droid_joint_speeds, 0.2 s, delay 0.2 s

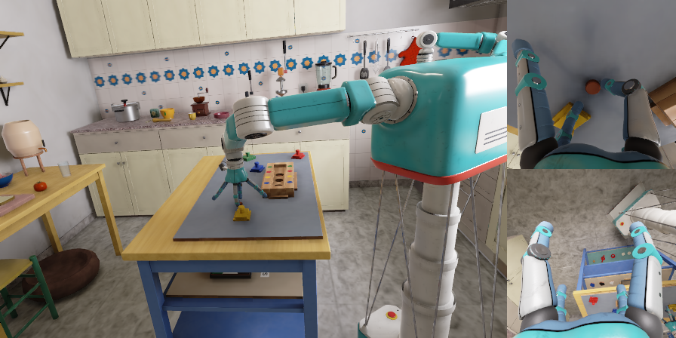R joints 74 95 -52 120 111 -98 -44, 349 -381 311, 0 0 -100, 0 100 0, 126, tips 0 -73 123, 72 0 123, 0 72 123, -72 0 123. L joints 49 83 -70 89 -90 65 -18, 418 519 40, 0 0 -100, 82 -57 0, 41, tips 0 27 123, 92 0 112, 0 -27 123, -95 0 109. Torso joints 522. Base. Camera -527 936 518, 84 -43 -34, -48 -87 -9

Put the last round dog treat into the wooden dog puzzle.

[0.00, 0.00, 0.00, 0.00, 0.00, 0.00, 0.00, 0.00, 0.000, 0.000, 0.000, 0.000, 0.000, 0.000, 0.000, 0.000, 0.000, 0.000, 0.000, 0.000, 0.00, -0.05, -0.01, -0.05, -0.02, -0.01, 0.00, 0.69, 0.000, -0.005, 0.002, 0.000, 0.000, 0.000, 0.000, 0.012, 0.001, 0.000, 0.000, 0.000, 0.000, 0.000, 0.000, 0.00]
